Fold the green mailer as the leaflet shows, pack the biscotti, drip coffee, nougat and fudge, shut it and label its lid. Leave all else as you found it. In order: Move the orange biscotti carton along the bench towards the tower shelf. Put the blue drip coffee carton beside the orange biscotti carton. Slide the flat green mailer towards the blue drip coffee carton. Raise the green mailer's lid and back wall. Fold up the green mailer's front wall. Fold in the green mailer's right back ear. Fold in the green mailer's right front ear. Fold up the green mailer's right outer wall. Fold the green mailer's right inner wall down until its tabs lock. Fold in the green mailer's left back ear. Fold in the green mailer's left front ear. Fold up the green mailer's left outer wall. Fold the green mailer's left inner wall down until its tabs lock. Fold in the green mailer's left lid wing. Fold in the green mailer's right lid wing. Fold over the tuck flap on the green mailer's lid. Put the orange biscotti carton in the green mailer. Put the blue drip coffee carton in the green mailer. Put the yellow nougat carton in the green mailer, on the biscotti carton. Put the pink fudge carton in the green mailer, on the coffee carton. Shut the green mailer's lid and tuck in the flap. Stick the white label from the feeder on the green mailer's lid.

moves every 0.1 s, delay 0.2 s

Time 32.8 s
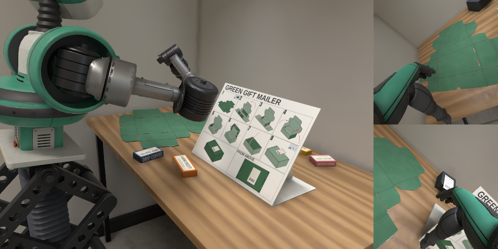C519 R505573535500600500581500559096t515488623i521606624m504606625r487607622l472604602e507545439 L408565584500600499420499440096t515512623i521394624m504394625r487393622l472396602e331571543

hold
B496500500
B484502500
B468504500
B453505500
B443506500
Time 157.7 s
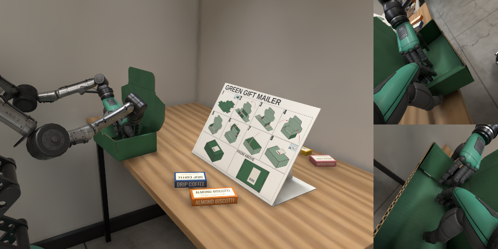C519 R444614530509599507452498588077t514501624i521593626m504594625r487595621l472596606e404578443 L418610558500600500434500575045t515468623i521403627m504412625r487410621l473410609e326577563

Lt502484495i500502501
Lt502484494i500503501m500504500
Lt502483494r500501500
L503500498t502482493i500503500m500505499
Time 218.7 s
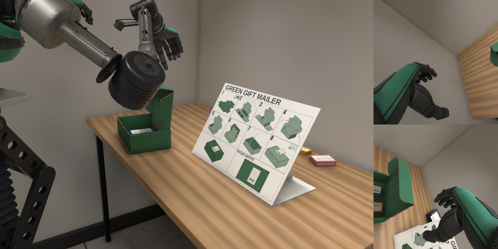C519 R484528513529594520517474595072t515503624i521590625m504590626r488591622l472592608e475527405 L387502579502593536432528432080t515501624i521406625m504406625r488405622l472405607e310520527

B497450581
B498453577
B498457571
B497461564
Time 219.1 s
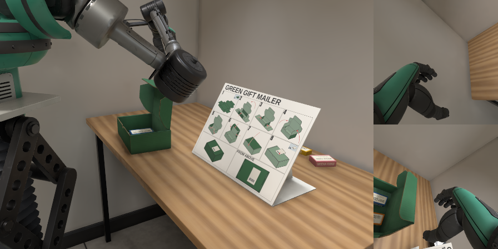C519 R480528530522594527491474596072t515503624i521590625m504590626r488591622l472592608e497527421 L369502568493593535452528417080t515501624i521406625m504406625r488405622l472405607e308520500

B497466556
B497471547
B498477538
B498482528
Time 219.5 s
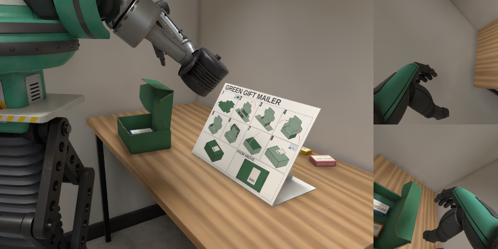C519 R474528540517594530474474593072t515503624i521590625m504590626r488591622l472592608e511527437 L358502558487593533467527410080t515501624i521406625m504406625r488405622l472405607e311520479

B499489518
B499495508
B500499503
B500499502
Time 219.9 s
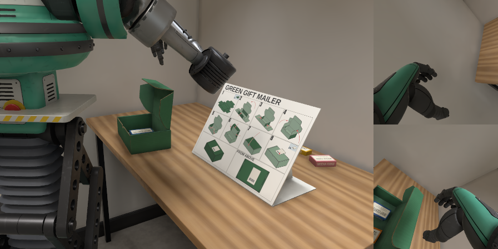C519 R472528544515594532468474591072t515503625i521590625m504590626r488591622l472592608e516527445 L355502553484593532474527407080t515501624i521406625m504406625r488405622l472405607e313520470

B500498504
B499496505
B499495507
B499494508
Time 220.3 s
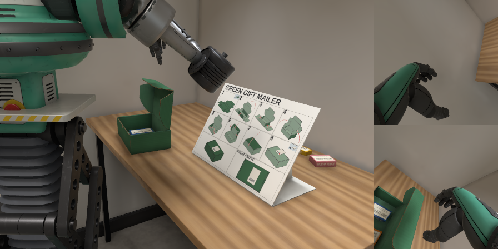C519 R470528544515594532467475591072t515503625i521590625m504590626r488591622l472592608e517527446 L353502553484593532475527407080t515501624i521406625m504406625r488405622l472405607e313520469

B500494510
B500493511
B499493513
B499492514
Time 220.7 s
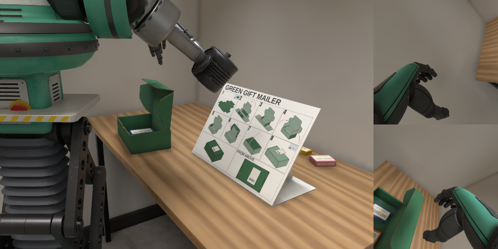C519 R470528545514594532465474590072t515503624i521590625m504590626r488591622l472592608e518527448 L353502551483593532477527407080t515501624i521406625m504406625r488405622l472405607e314520467

B499491515
B499490515
B498490516
B499489517
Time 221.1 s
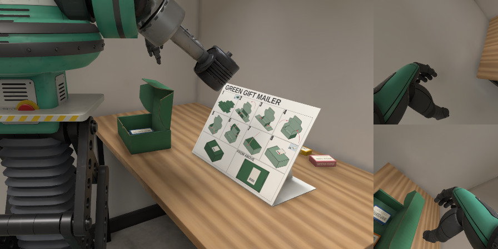C519 R468528547513594533461474589072t515503624i521590625m504590626r488591622l472592608e520527452 L351502549482593531481527406080t515501624i521406625m504406625r488405622l472405607e316520463

B499489518
B499489519
B498489519
B499488519
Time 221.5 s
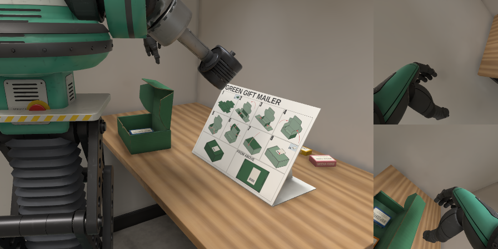C519 R466528550511594533457474587072t515503625i521590625m504590626r488591622l472592608e523527456 L349502545481593530485527405080t515501624i521406625m504406625r488405622l472405607e318520458

B499488519
B499489519
B498489518
B499489517
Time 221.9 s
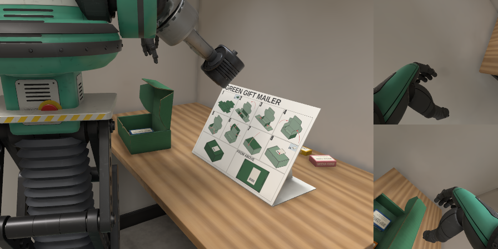C519 R464528552509594534452474584072t515503624i521590625m504590626r488591622l472592608e525527462 L347502541479593529490527404080t515501624i521406625m504406625r488405622l472405607e321520452

B499489517
B499490517
B499491516
B499491515
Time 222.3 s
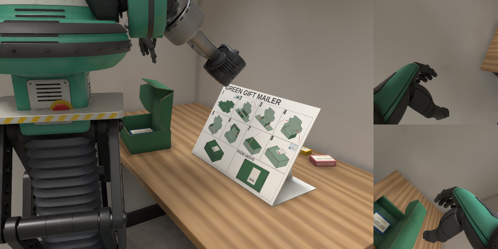C519 R461528554508594534448474582072t515503624i521590625m504590626r488591622l472592608e527527467 L345502537478593528495527404080t515501624i521406625m504406625r488405622l472405607e324520447

B499491514
B499492513
B499493511
B499494510
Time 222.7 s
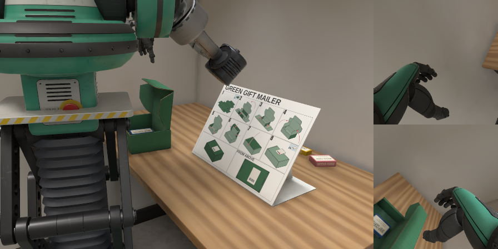C519 R459528556506594534445475580072t515503624i521590625m504590626r488591622l472592608e529527472 L344502535477593527499527404080t515501624i521406625m504406625r488405622l472405607e326520443

B499495508
B500496507
B500497505
B500498504
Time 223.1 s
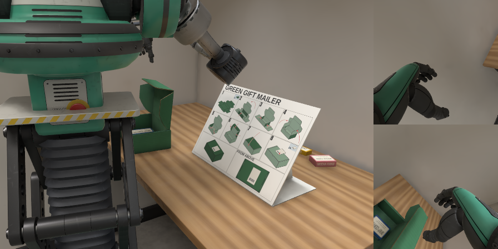C519 R458528557505594535443474578072t515503624i521590625m504590626r488591622l472592608e530527475 L343502532476593526502527404080t515501624i521406625m504406625r488405622l472405607e328520440

hold
hold
hold
hold
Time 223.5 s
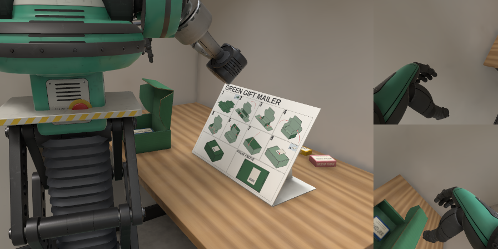C519 R457528557505594535442474577072t515503624i521590625m504590626r488591622l472592608e530527476 L343502532475593526503527404080t515501624i521406625m504406625r488405622l472405607e328520439

hold
hold
hold
hold
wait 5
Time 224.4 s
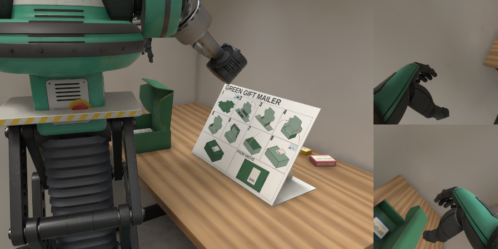C519 R457528557505594535442474577072t515503624i521590625m504590626r488591622l472592608e530527476 L342502532475593526503527404080t515501624i521406625m504406625r488405622l472405607e328520439

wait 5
R525503501499506501500t500505500i500495500m500496500r500495500l500496501
R549506502497513502500
R563507503497516502500t500501500i500499500m499500500
R564507503497516502500t500504500i500498500m500499500
R563507503496516502500t499501500i500499500m500499500e517496474
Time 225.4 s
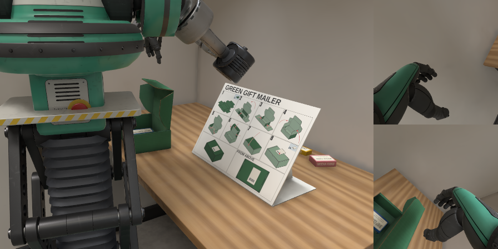C519 R469530558507595532451475584064t516507625i521586625m504587626r488587622l472588609e535525472 L342502532476593526503527404080t515501624i521406625m504406625r488405622l472405607e328520439

R562507503496516502500t500504500i500497500e511500476
R562507503497517502500t499500500i500499500
R562508503497517502500
R562508503496516502500t500499500
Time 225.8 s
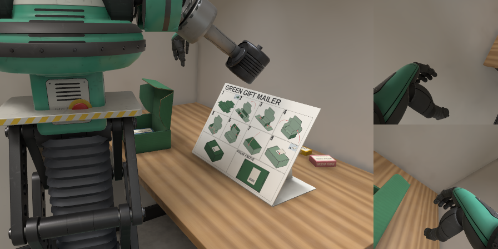C519 R495533560510596525472478593061t515509625i521585625m504586626r488586622l472588609e542523462 L343502532476593526503527404080t515501624i521406625m504406625r488405622l472405607e328520439

R563508503496516502500
R563508503496516502500
R563508503497516501500
R562508502497517501500
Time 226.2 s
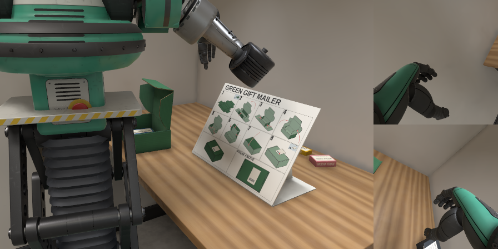C519 R521536561511598518494482598062t515509625i521585625m504586626r488586622l472588609e544524455 L343502532476593526503527404080t515501624i521406625m504406625r488405622l472405607e328520439

R562510499496518502500
R561512495496518502500
R560515491496519502500
R558518486496520502500
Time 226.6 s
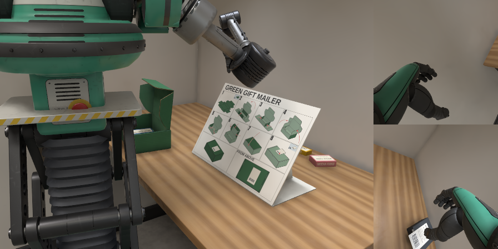C519 R546540562511599510518488598062t515509625i521585625m504586626r488586622l472588609e544524454 L342502532476593526503527404080t515501624i521406625m504406625r488405622l472405607e328520439

R556520481496521503500
R554522477495522502500
R553523475495522502500e502499495
R552524474495522502500e503497497
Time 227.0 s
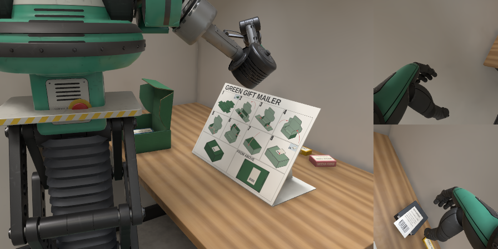C519 R570548556508600502545495589062t515509625i521585625m504586626r488586622l472588609e544525453 L343502532476593526503527404080t515501624i521406625m504406625r488405622l472405607e328520439

R552524474495522502500
R551526474495521502500
R548530475496519502500
R540539478497514501500
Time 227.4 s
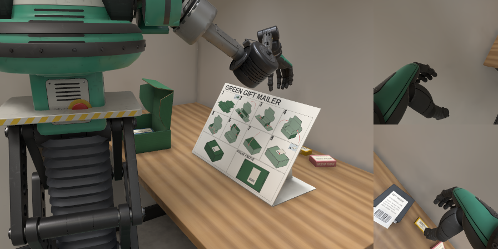C519 R591558545503600493570503571062t515509625i521585625m504586626r488586622l472588609e545524452 L343502532476593526503527404080t515501624i521406625m504406625r488405622l472405607e328520439

R531548482498508500500
R524555484
R519554487500501500500
R511537492
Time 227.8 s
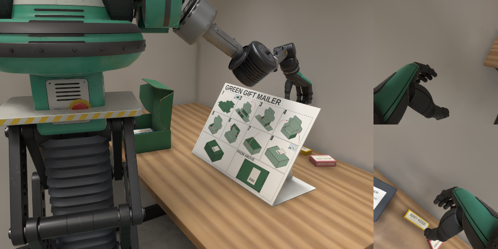C519 R607574537499599488581508558062t515509625i521585625m504586626r488586622l472588609e545524454 L343502532476593526503527404080t515501624i521406625m504406625r488405622l472405607e328520439

hold
hold
R499499500
hold
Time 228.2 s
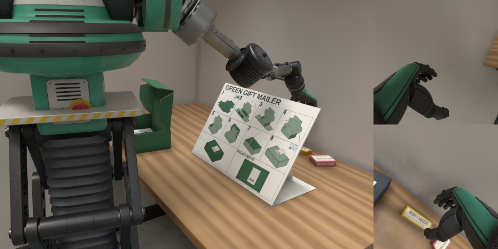C519 R611587534499599488581508557062t515509625i521585625m504586626r488586622l472588609e543525456 L343502532475593526503527404080t515501624i521406625m504406625r488405622l472405607e328520439

Re506495496
Re513485493
R501499500e518476493
Re517472494
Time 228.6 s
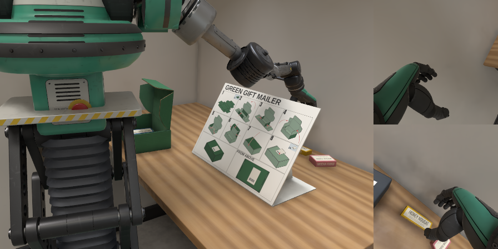C519 R611587534499599489581507557062t515509625i521585625m504586626r488586622l472588609e544525456 L342502532475593526503527404080t515501624i521406625m504406625r488405622l472405607e328520439

Re516471497
R500500499e514471500
R501499499500500499500e512470503
Re510470507
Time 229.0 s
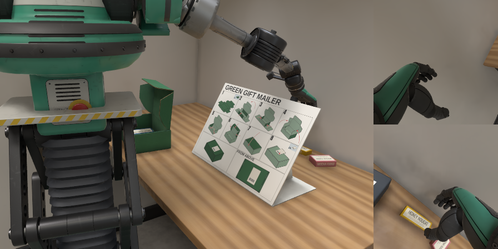C519 R611587534499599489581507558062t515509625i521585625m504586626r488586622l472588609e551514454 L343502532475593526503527404080t515501624i521406625m504406625r488405622l472405607e328520439

Re507470510
Re504473511
R501499500e502477512
R501499499
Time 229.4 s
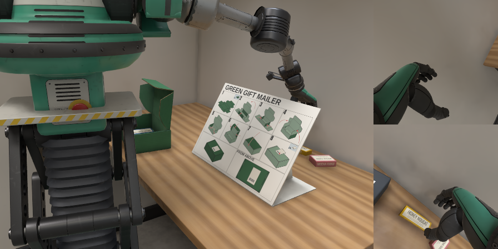C519 R611587534500599488581507558062t515509625i521585625m504586626r488586622l472588609e555502456 L343502532475593526503527404080t515501624i521406625m504406625r488405622l472405607e328520439

hold
hold
hold
R500500500
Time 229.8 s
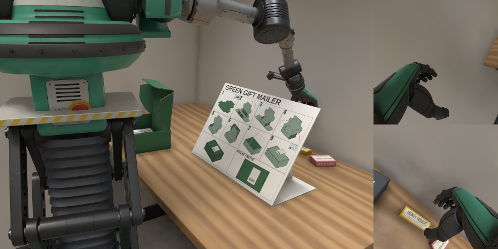C519 R611587534499599489581507558062t515509625i521585625m504586626r488586622l472588609e555496459 L342502532475593526503527404080t515501624i521406625m504406625r488405622l472405607e328520439

hold
R500505500e500508498 L500505500e501505500
R500512500e499520495 L500513500e501514501
R499520500e499534492 L500520500e501522502
R499519501e498540490 L500518500e501522504
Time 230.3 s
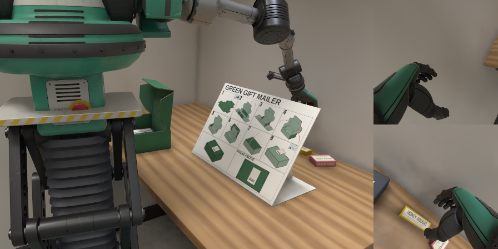C519 R611587534500599489581507558062t515509625i521585625m504586626r488586622l472588609e555497459 L343502532475593526503528404080t515501624i521406625m504406625r488405622l472405607e329521439

R500512501e496539489 L500511500e501515504
Re495528492 L500502500
hold
hold
